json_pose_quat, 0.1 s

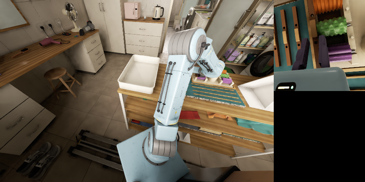R 334 -519 66, 58 -49 -65, -65 -76 0, 21. Base. Camera 11 151 493, 60 -28 -75, -43 -91 0
{"arm": {"position": [0.334, -0.519, 0.066], "rotation": [0.144, 0.852, -0.313, 0.394], "gripper": 0.021}, "base": [0.000, 0.000, 0.000]}

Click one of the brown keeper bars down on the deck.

{"arm": {"position": [0.335, -0.518, 0.067], "rotation": [0.144, 0.852, -0.312, 0.394]}}
